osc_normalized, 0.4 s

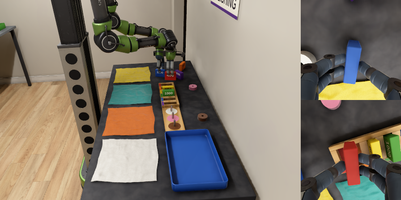R 423 -13 127, 1 0 -100, -22 -98 0, 17, tips 0 -15 145, 12 19 146, -12 19 146. L 373 207 52, 0 0 -100, -30 -95 0, 17, tips 0 19 145, 12 -15 146, -12 -16 146. Base. Camera 274 -1376 737, 1 86 -50, 100 -4 -5

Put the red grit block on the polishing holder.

[-0.107, 0.135, -0.166, 0.008, 0.009, 0.232, 0.97, 0.000, 0.000, 0.000, 0.000, 0.000, 0.000, 0.000, 0.000, 0.000, 0.000, 0.000, 0.000, 0.000, 0.000, 0.000, 0.96, 0.000, 0.000, 0.000, 0.000, 0.000, 0.000, 0.000, 0.000, 0.000, 0.000, 0.000, 0.000]
